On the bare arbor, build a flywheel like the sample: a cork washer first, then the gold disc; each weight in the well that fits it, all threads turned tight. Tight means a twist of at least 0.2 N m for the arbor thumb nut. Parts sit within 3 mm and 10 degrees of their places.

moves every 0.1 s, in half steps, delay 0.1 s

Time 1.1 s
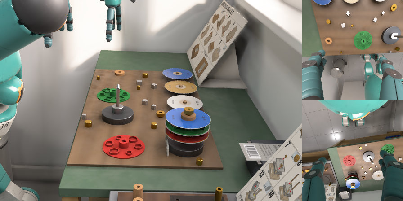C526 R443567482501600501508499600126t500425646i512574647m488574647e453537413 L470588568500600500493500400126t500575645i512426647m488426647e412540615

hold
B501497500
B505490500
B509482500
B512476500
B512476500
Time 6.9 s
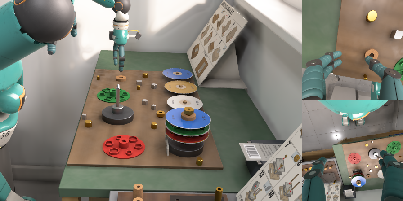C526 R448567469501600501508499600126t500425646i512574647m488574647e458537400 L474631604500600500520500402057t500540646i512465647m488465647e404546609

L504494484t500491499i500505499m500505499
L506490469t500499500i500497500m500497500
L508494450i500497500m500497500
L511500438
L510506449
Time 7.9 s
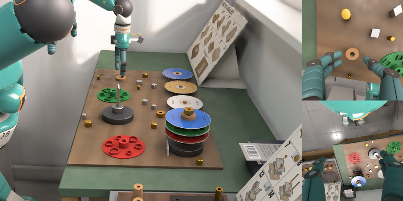C526 R448567469501600501508499600126t500425646i512574647m488574647e458537400 L476630590500600500520500402051t500535645i512466646m488466646e408549610

Rt500504500i500496500m500496500
Rt500512500i500488500m500488500 L500508500
L502518499
Rt500510499i500489499m500489499 L502528499
Rt500507499i500490499m500490499 L500530500498500501500
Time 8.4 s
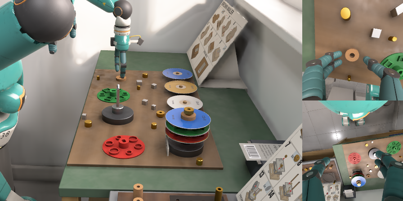C526 R448567469501600501508499600109t500436646i512562647m488562647e458537400 L477633590501600500520500402051t500535645i512466646m488466646e408549610

Rt500506500i500489500m500489500 L498526501
Rt500506500i500488500m500488500 L500518500
Rt500506500i500487500m500487500
Rt500508500i500488500m500488500
Rt500508500i500488500m500488500
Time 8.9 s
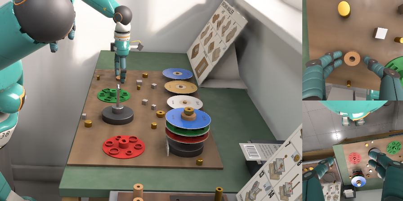C526 R448567469501600501508499600083t500446645i512545646m488545646e458537400 L476637590500600500520500402051t500535645i512466646m488466646e410551611

Rt500509500i500488500m500488500 Li500500501
Rt500509500i500488500m500488500 Lm500500501
Rt500509500i500490500m500490500
Rt500509500i500495500m500495500
Rt500512500i500496500m500496500
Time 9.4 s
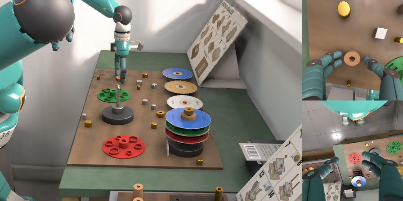C526 R448567469501600501508499600054t500459646i512529647m488529647e458537400 L476637590500600500520500402051t500535645i512466647m488466647e410551611

Rt500512500i500498500m500498500
Rt500503499i500496499m500496499
Rt500512497i500489497m500489497
Rt500503500i500501500m500501500 Lt500496500i500504500m500504500
Rt500508499i500496500m500496500 Lt500489500i500512500m500512500
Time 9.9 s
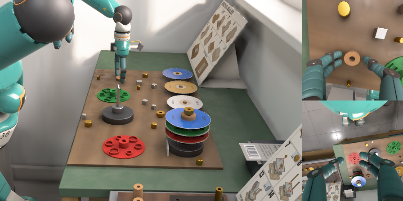C526 R448567469501600501508499600030t500474644i512521645m488521645e458537400 L476637590500600500520500402050t500534645i512467647m488466647e410551611

Rt500498502i500505502m500505502 Lt500497500i500503500m500503500
Rt500498501 Lt500494499i500506499m500506499
Lt500494499i500506499m500507499
Ri500502500m500502500 Lm500507499
Lt500495499
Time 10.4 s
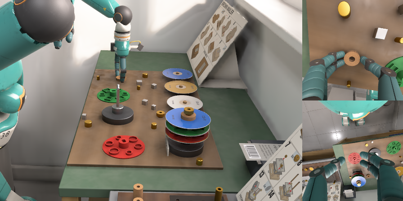C526 R448567469501600501508499600036t500473645i512526647m488526647e458537400 L476638590500600500520500402034t500525645i512475646m488474646e410551611

Lt500495499i500504499m500506499
L499500498
L499488498
L499474498
L502458491
L502450479e494502502
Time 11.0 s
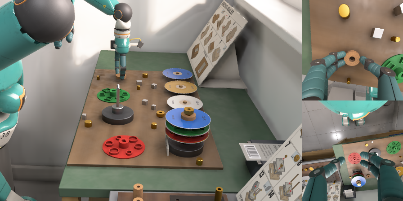C526 R448567469501600501508499600037t500472645i512527647m488527647e458537400 L477632589501600500520499402033t500525645i512476646m488475646e409549610

L503452451
L504460426
L504462412501500502500
L504460405
L505460403500500500500
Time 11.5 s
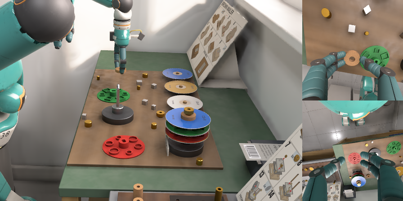C526 R448567469501600501508499600037t500472645i512527647m488527647e458537400 L477622572500600500520500402033t500525645i512476646m488475646e413553611

L505460403
L505462403
L505464401
L504468399
Re499500498 L504472399e604524441
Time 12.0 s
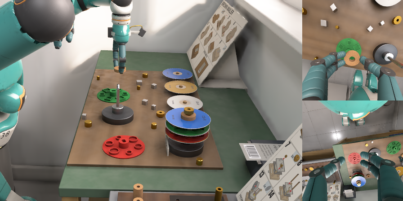C526 R448567469501600501508499600037t500472645i512527647m488527647e458537400 L478611543500600500520500402033t500525645i512476646m488475646e442572605

Re499500496 L506476396e589490433
L504474399e577474428
L503476408e565472429
L504480420e551472438
L503492437e534476453
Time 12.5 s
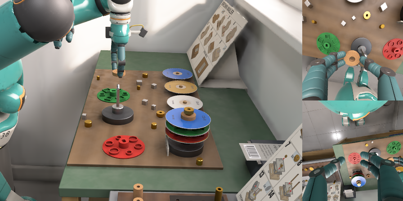C526 R448567469501600501508499600037t500472645i512527647m488527647e457537400 L479605519500600500520500402033t500525645i512476646m488475646e459568590

L502504456e519482472
L500516477e508492485
L502518491e503504497
L500512500
L500504500
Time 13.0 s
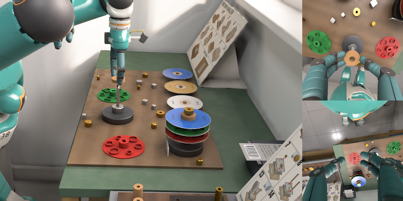C526 R448567469501600501508499600037t500472645i512527647m488527647e457537400 L480607511499600499520500402033t500525645i512476646m488475646e465565583

hold
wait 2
L501502502498500501500
L501506502496500501500
L500508500
L500510500
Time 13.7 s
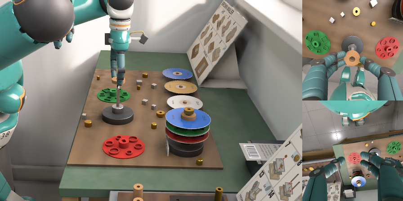C526 R448567469501600501508499600037t500472645i512527647m488527647e457537400 L480608511499600498520498402033t500525645i512476646m488475646e464566584

L500512500
L500512500
L500512500
L500512500
L500512500
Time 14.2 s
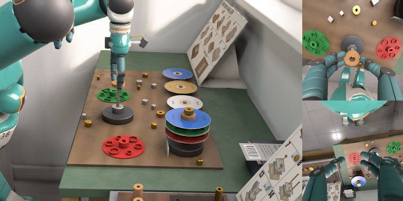C526 R448567469501600501508499600037t500472645i512527647m488527647e457537400 L480611511499600498520498402033t500525645i512476646m488475646e464567584

L500512500
L500512500
L500510500
L500512500
L500512500
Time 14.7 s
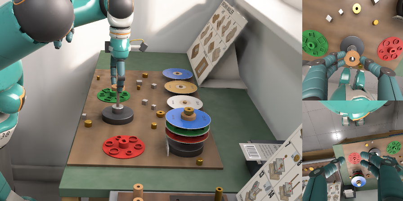C526 R448567469501600501508499600037t500472645i512527647m488527647e457537400 L480614511499600498520498402033t500525645i512476646m488475646e464569584

L500512500
L500512500
L500512500
L500512500
L500512500
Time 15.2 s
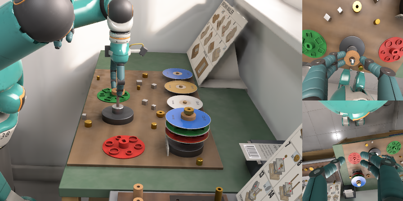C526 R448567469501600501508499600037t500472645i512527647m488527647e457537400 L480617511499600498520498402033t500525645i512476646m488475646e464570585

L500512500
L500512500
L500510500
L500510500
L500512500t500494498i500503500
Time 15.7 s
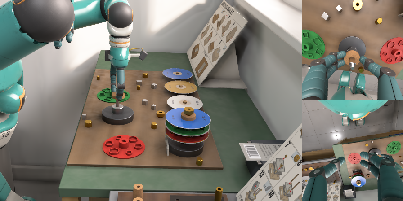C526 R448567469501600501508499600037t500472645i512527647m488527647e457537400 L480620511499600498520498402033t500525645i512476646m488475646e464572585

L500512500
L500512500
L500512500
L500512500
L500512500
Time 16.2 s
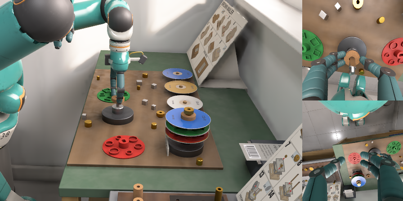C526 R448567469501600501508499600037t500472645i512527647m488527647e457537400 L480623511499600498520498402033t500525645i512476647m488475646e465574585

L500512500
L500510500
L501510502
L501512502
L500510500
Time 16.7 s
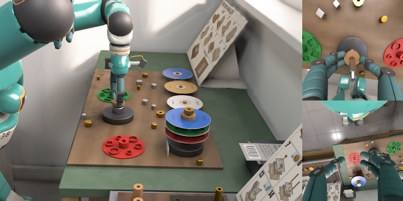C526 R448567469501600501508499600037t500472645i512527647m488527647e457537400 L480626511499600498520498402033t500525645i512476647m488475646e465575585

L500506500
hold
hold
Lt500496499i500502499m500504499
Lt500499500i500501500m500501500
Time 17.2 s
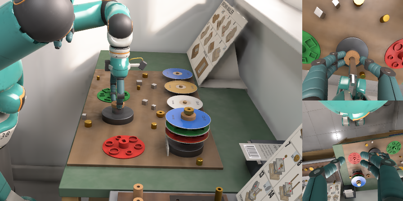C526 R448567469501600501508499600037t500472645i512527647m488527647e457537400 L480628511499600498520498402033t500525645i512476647m488475646e465575585

Lt500501500i500499500m500499500
Lt500502500i500497500m500497500
Lt500503500i500496500m500496500
L500496500t500506500i500493500m500494500
L500484500t500514500i500486500m500487500
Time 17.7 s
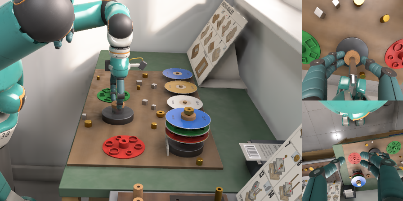C526 R448567469501600501508499600037t500472645i512527647m488527647e457537400 L480628511499600498520498402039t500528645i512473647m488472647e465575585

L500468500t500521500i500479500m500480500
L501446502t500526500i500474500m500475500
L503430503t500528500i500473500m500473500e498462499
L512434511500498500500t500526501i500472500m500472500
L524452524500494500500t500516500i500481499m500481499
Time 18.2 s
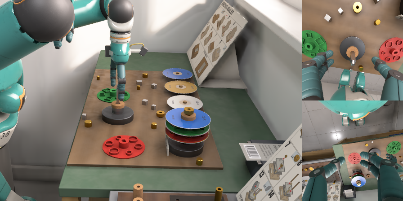C526 R448567469501600501508499600037t500472645i512527647m488527647e457537400 L480615512500600497520498402103t500561646i512441647m488441647e464570585

L539482543500492500500t500508500m500490499
L554504557502488499500t500505499
L564520569502486499500t500503499
L571524573502486499500
L572526575500486500500
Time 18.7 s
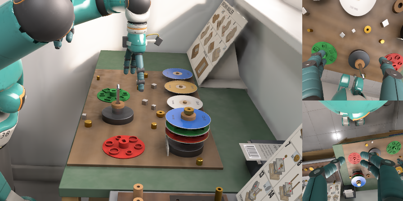C526 R448567469501600501508499600037t500472645i512527647m488527647e457537400 L495614528500600498531498405126t500575645i512426646m488426647e458569592

L571526573500484500500
L571528573502484499500
L571528573501486498500
L571530573501486498500e501506502
L571528573502484499500
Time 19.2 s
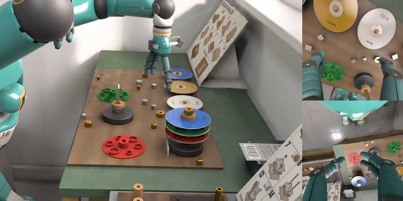C526 R448567469501600501508499600037t500472645i512527647m488527647e457537400 L513620546500600498543499410126t500575645i512426646m488426647e456572594

L568526572502484499500
L565528569501486498500
L556524559501488498500
L545518547502490499500
L532512532502494499500
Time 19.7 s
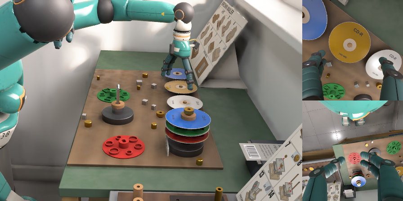C526 R448567469501600501508499600037t500472645i512527647m488527647e457537400 L530627564500600499554499416126t500575645i512426646m488426647e460575591

L520508519
L509504508501498498500
L502502501
L500500500
hold
hold
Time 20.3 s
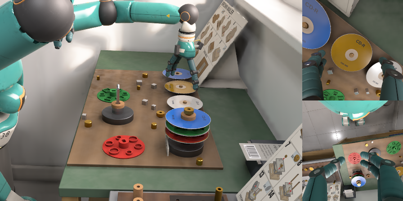C526 R448567469501600501508499600037t500472645i512527647m488527647e457537400 L533629568500600500556500417126t500575645i512426646m488426647e462577589

L498508501
L499518502501500502500
L499526502
L498530501
L498524501
L500516500
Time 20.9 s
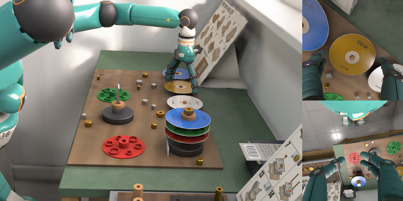C526 R448567469501600501508499600037t500472645i512527647m488527647e457537400 L533634568500600500556500417126t500575645i512426646m488426647e462579589

hold
L500504500
hold
L500500500
Lt500495500i500505500m500504500
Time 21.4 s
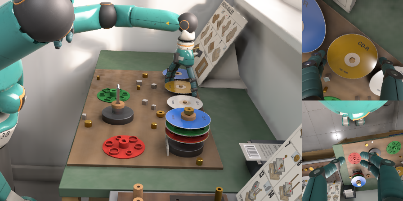C526 R448567469501600501508499600037t500472645i512527647m488527647e457537400 L533636568500600500556500417126t500575645i512427646m488426647e461579589

Lt500487500i500513500m500512500
Lm500512500
Lt500498501i500501500m500501500
Lt500497502i500500501m500500501
Lt500493503i500504502m500503502
L500498500i500506502m500506502
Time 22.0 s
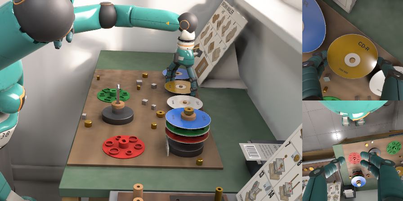C526 R448567469501600501508499600037t500472645i512527647m488527647e457537400 L533636568500600500556500417116t500566646i512434647m488433647e462579589

L500484500t500492502i500508502m500507502
L497468497t500492501
L487458485
L473458470m500506501
L453458451
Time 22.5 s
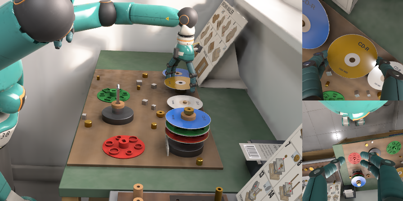C526 R448567469501600501508499600037t500472645i512527647m488527647e457537400 L532631567500600500556500417113t500565646i512435647m488434647e461577590

L438460435
L429460427
L428460423
Re500500500 L428460423e493476504
L428462423
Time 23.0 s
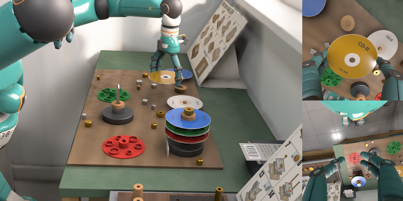C526 R448567469501600501508499600037t500472645i512527647m488527647e457537400 L516620550500600500556500417113t500565646i512435647m488434647e457572594

L425466422
L425470422
L425472422
L427474421
L430480424
